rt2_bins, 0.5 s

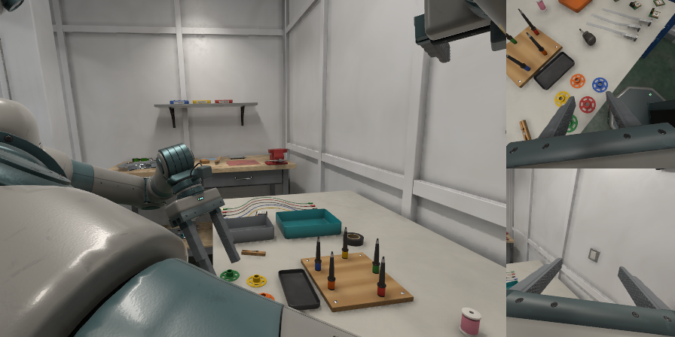R 594 -417 490, 99 8 -7, 8 -99 11, 128. L 412 -13 82, 11 -49 -87, -97 -23 0, 70. Camera 105 -462 394, 66 73 -18, 74 -67 -3

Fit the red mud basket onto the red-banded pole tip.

0 128 128 128 128 128 128 0 136 130 109 128 128 128 169
